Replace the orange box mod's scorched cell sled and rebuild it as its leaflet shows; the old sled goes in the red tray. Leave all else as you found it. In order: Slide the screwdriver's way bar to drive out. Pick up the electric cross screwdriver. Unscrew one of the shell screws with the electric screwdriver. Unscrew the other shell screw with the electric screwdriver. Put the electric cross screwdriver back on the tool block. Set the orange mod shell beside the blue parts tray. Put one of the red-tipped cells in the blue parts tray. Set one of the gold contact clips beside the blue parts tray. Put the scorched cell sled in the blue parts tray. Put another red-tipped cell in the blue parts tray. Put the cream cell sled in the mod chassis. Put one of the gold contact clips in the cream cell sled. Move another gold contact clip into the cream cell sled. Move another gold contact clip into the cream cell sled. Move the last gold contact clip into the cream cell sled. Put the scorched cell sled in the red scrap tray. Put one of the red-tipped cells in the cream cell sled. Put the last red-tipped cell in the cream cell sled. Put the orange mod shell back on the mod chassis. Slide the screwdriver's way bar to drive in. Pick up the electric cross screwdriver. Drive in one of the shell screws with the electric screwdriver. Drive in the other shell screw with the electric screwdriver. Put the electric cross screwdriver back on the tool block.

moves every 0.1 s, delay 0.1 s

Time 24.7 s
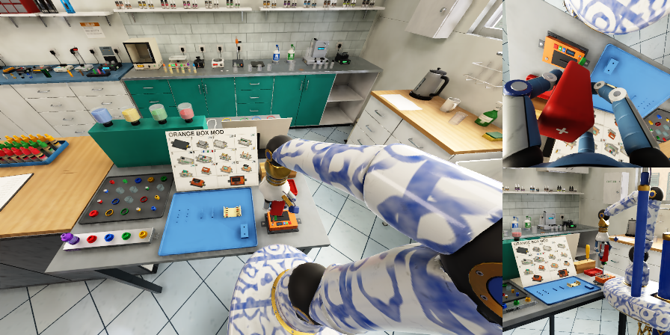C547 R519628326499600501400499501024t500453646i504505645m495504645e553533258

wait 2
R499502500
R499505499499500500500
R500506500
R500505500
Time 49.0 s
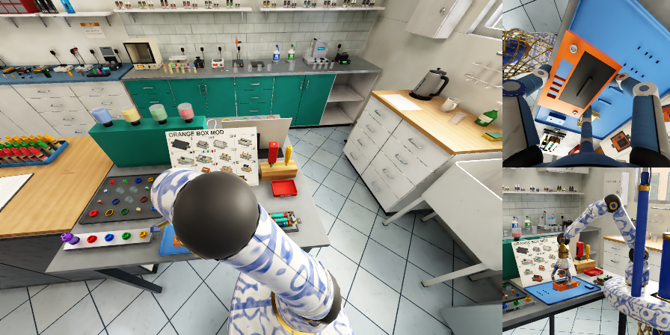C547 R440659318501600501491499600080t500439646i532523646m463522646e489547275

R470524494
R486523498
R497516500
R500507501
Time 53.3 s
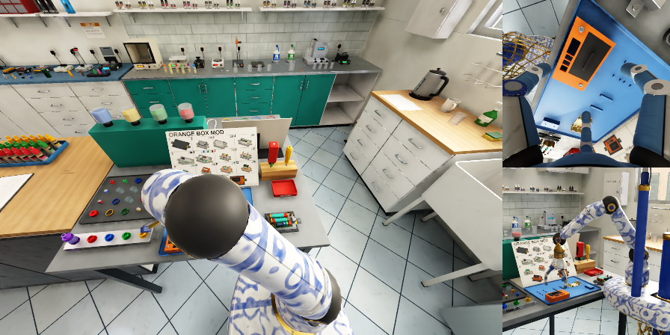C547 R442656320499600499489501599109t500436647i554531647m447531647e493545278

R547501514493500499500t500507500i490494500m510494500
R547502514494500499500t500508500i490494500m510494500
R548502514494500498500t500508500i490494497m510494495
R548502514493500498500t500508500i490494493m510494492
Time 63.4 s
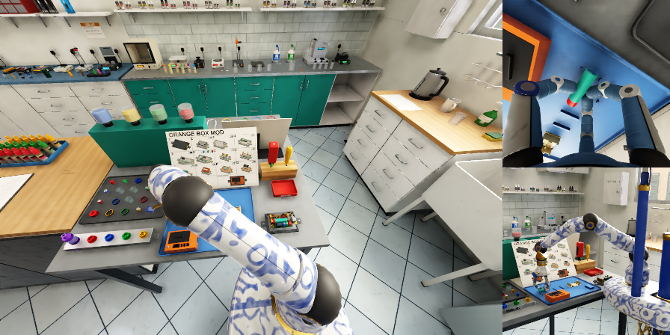C547 R425673340501600490491510599010t500477633i506505633m493506632e472570295

R500502499
R501504498500499500500
R501505498
R501505499
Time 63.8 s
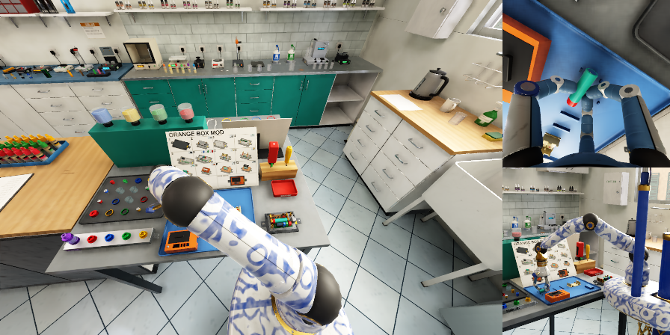C547 R425674340501600490490510599010t500477633i506505633m493506632e472570295

R500504499
R500504500
R500504500
R500503500
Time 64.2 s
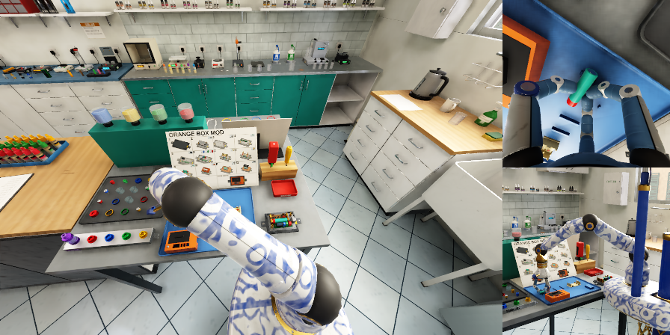C547 R425676340501600490490510599010t500477633i506505633m493506632e472571295

R500499500
hold
hold
R501500500
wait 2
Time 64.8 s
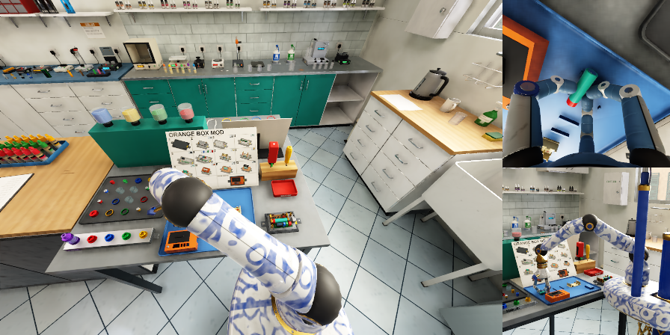C547 R425677340501600490490510599010t500477633i505505633m494506632e472571295

Rt500507497i494494495m505495496
Rt500503499i497497498m502498498
Rt500499500i501500500m499500500
Ri501501500m499501500
Rt500498500i502501500m499501500
Rt500497500i502501500m498501500
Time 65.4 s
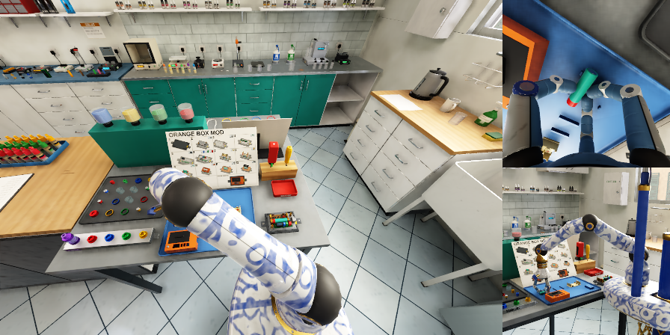C547 R425677340501600490490510599013t500476633i507506633m492506632e472571295

R500500500t500496500i503502500m497502500
hold
Rt500501500i506503500m494503500
Rt500504499i508503499m494502500
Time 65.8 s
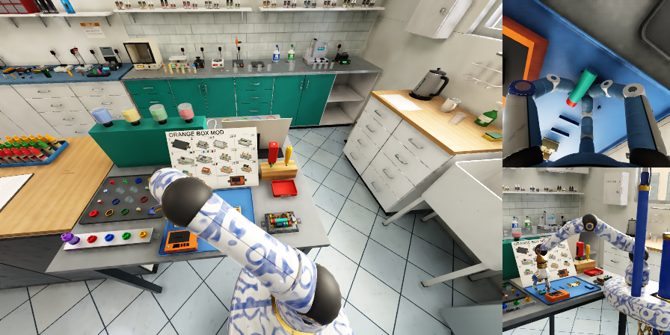C547 R425677340501600490490510599021t500472633i510508633m489508632e472571295

Rt500506499
Rt500506500i504501500m497501500
hold
R500494500t500503500
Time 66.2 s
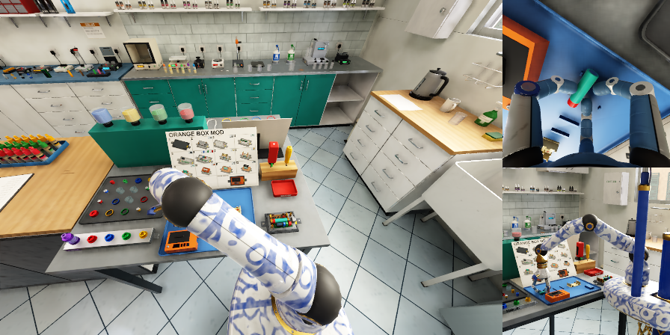C547 R425677340501600490490510599024t500478633i516510632m484510632e472571295

R500485500501500500500t500503500
R500475500504500500500
R501468499506500500500t500501500
R501471499506500501500
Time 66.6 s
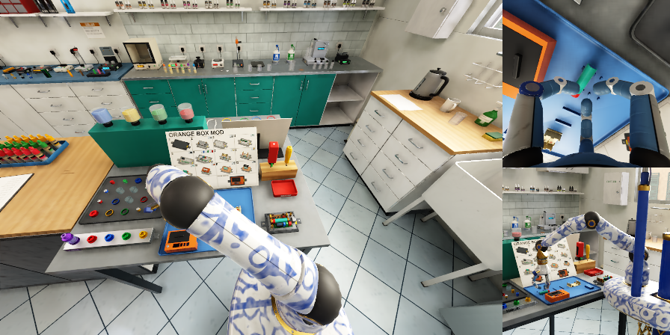C547 R425669340501600494490506599022t500481633i517510633m484510632e473568293

R500480499505500501500
R500489500
hold
hold
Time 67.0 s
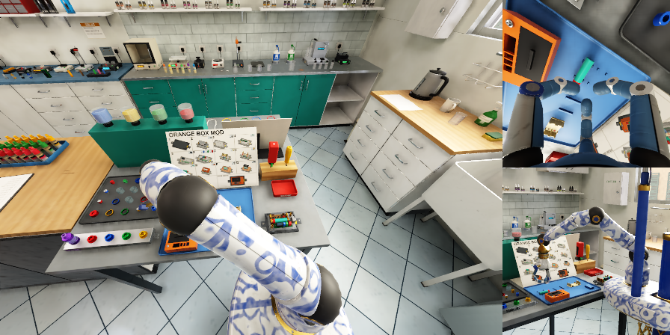C547 R425661340500600500490500600022t500481633i517510633m484510632e476561288

R500500500
Rt500496504i504502504m496502504
Rt500480512i517509512m482510513
Rt500458516i537521516m463521517
Rt500449510i546526510m454526510
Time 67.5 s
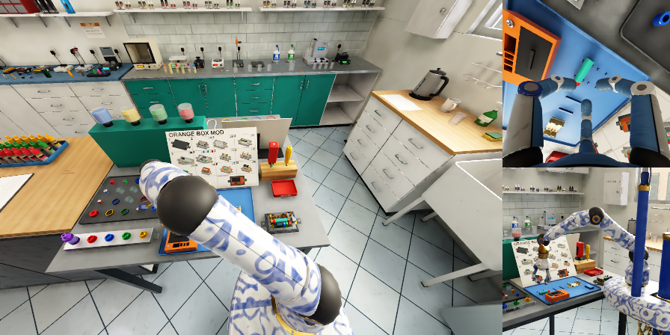C547 R425661339500600500490500600045t500469641i526515641m474515641e476562288

Rt500461503i539522502m462522502
Rt500475497
Rt500489498
Rm497501499
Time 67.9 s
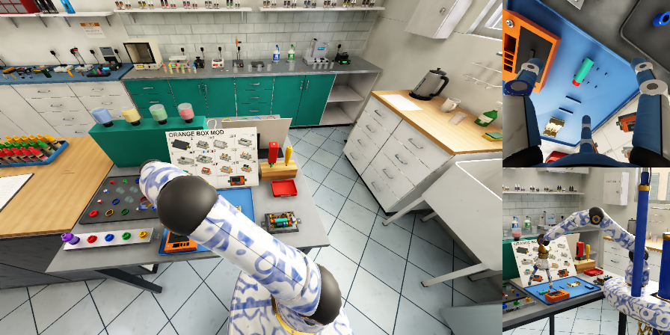C547 R425661339500600500490500600142t500421648i570540647m431540648e476562288

Rt500501499i500500499m500500499
R506499501500496501500t500511500i494497500m505497500
R515498501498491502500t500513500i490494500m510494500
R526497502497486504500t500511500i490495500m509495500
R533496503496481506500t500507499i491495499m508495499
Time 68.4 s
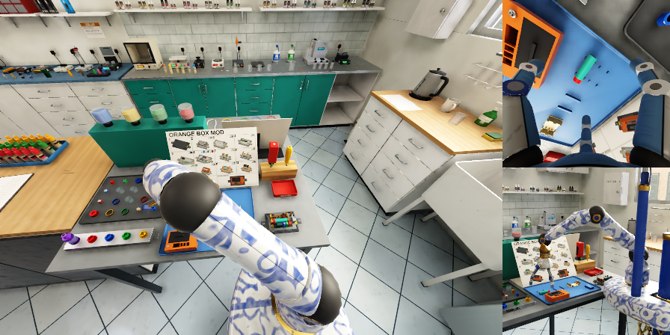C547 R430661340497600498481502598128t500430647i563536647m437536648e481557290

R537496502495479507500t500505499i491495499m508495499
R539496503494478507500t500504500i491495500m509495500
R539496503494478506500t500505500i490494500m510494500
R539496503495478506500t500506500i489494500m510494500
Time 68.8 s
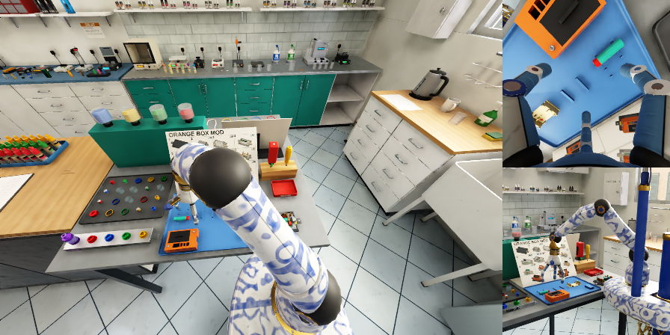C547 R443660341490599490454504589110t500436646i554531646m446531647e492551295

R538496503495478507500t500508500i490494500m510495500e523493512
R538496503494478507500t500508500i490494500m510494500
R538496503494477506500t500508500i490494500m510494500
R538497504495477506500t500508500i490494500m510494500
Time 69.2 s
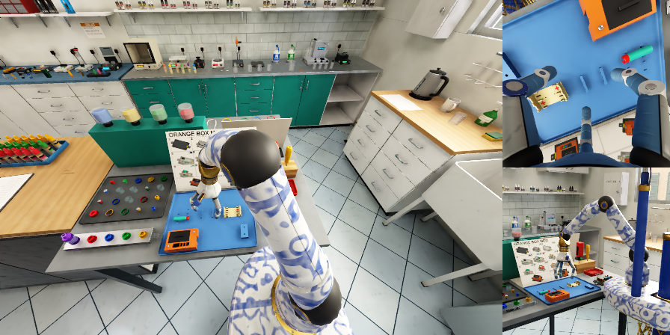C547 R460658341484596478427504569086t500444646i542524647m457525647e503547300

R538497503495478506500t500508500i490494500m511494500
R538497503495478506500t500510500i490494500m511494500
R538497503495477507500t500512500i489494500m511494500
R538497503494477507500t500512500i489494500m511494500
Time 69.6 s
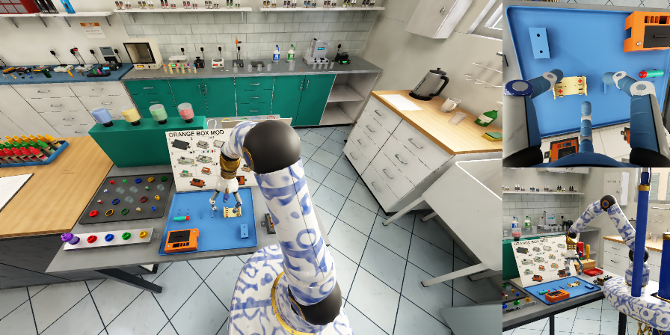C547 R477656342484592465408499540061t500454646i530517647m470518647e511546306

R537496503494477506500t500512500i489494500m511493500
R537497503495478506500t500512500i494496500m510494500
R537497503495478506500t500512500i495497499m505497499
R537497502495478506500t500512500i496498500m503498499
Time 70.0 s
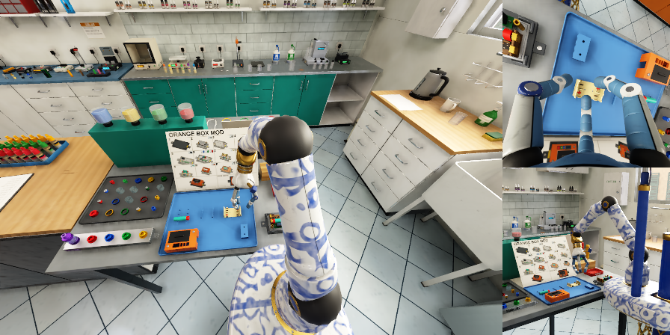C547 R496654343489587452401489503030t500472647i518510647m483510647e519549313

R537497502495477506500t500501500i497498499m504498499e508505510
R537497503495477506500t500502498i492496497m507496497e507505510
R537498503495478506500t500503500i499500500m501500500e509506510
R535500502495479506500t500503500i499499500m501500500e509506509
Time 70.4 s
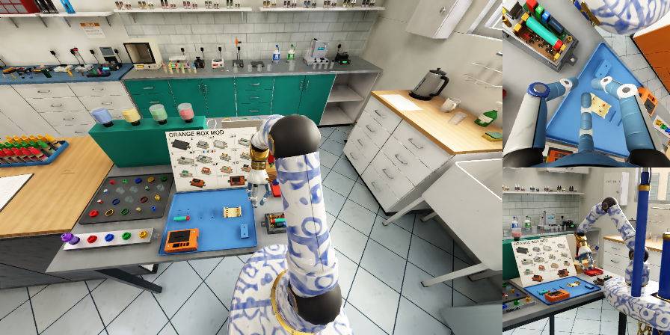C547 R510653344497583444405480475020t500477646i514508646m487507646e522550316

R528508501496483505500t500505499i497498498m503498498
R519518501497488503500t500501500i502501501m498501501
R511521501498493501500i500500501m499500500
R504519501t500498501i503502502m496502502
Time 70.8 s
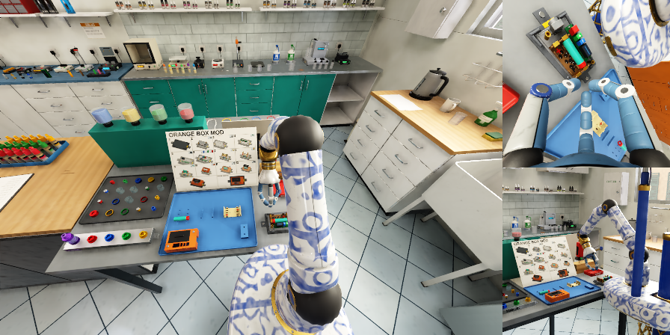C547 R523657344505579439416470454013t500482645i511506645m489506645e526554321

R500513500t500500501i501500500m499500500
R500505500501500500500t500504499i496498498m504498499
Rt500502500i501501500m499501500
Rm498501501
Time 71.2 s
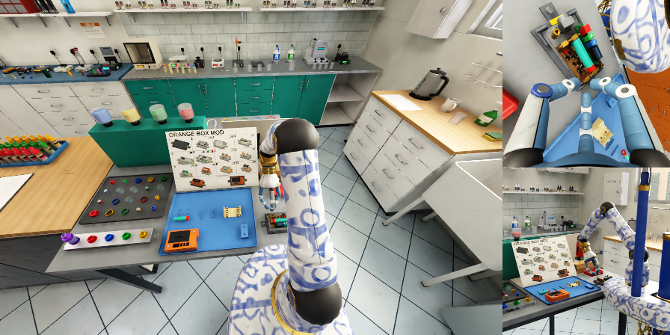C547 R524662345507579439418470452014t500483646i512507645m488507645e526557324

hold
hold
hold
R500503494
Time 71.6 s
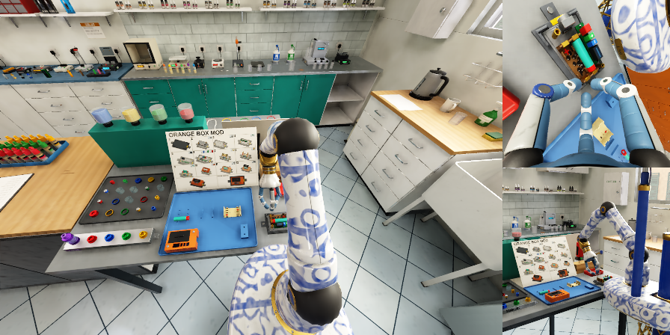C547 R524662345507579439418470452017t500483646i514508646m486508646e525556324

R500506489
R500508485499501501500
R500509485
R500509489
